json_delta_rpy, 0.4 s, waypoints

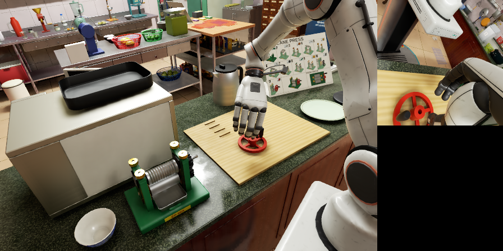R 454 -256 102, 10 11 -99, -54 84 4, 42, tips 21 34 177, 30 98 178, 6 98 178, -18 99 172, -39 102 155. Base. Camera 124 412 626, 58 -59 -56, -75 -66 -9

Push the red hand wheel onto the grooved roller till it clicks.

{"arm": {"position": {"x": -4.9, "y": -20.2, "z": -10.9}, "rotation": {"roll": -5.9, "pitch": 5.1, "yaw": -3.7}, "thumb": {"thumb_x": 0.4, "thumb_y": 0.3, "thumb_z": 0.5}, "index": {"index_x": -0.2, "index_y": 0.9, "index_z": 0.3}, "middle": {"middle_x": 0.1, "middle_y": 0.9, "middle_z": 0.6}, "ring": {"ring_x": 0.0, "ring_y": 0.5, "ring_z": -0.1}, "little": {"little_x": 0.0, "little_y": -0.2, "little_z": 0.0}}, "base": {"forward": 0.2, "left": 0.3, "turn_left": 0.1}}
